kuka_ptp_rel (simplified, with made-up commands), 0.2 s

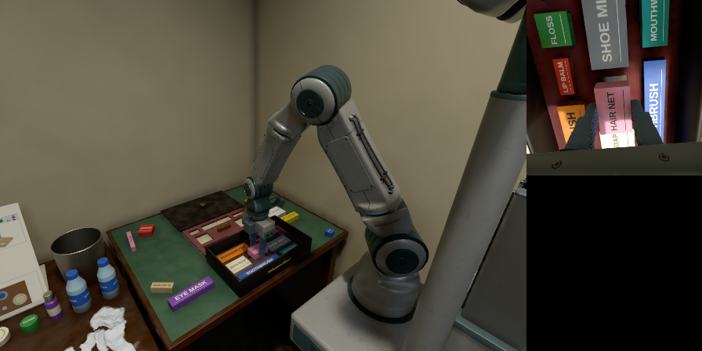R joints -42 27 -29 129 27 30 82, 426 110 54, 0 1 -100, -100 -1 0, 37. Torso joints 448. Base. Camera -130 566 638, 69 -59 -41, -64 -77 2

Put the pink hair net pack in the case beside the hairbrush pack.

PTP_REL {A1 0.34, A2 0.42, A3 0.42, A4 0.04, A5 0.41, A6 -0.44, A7 -0.32}
GRIP(29.0)
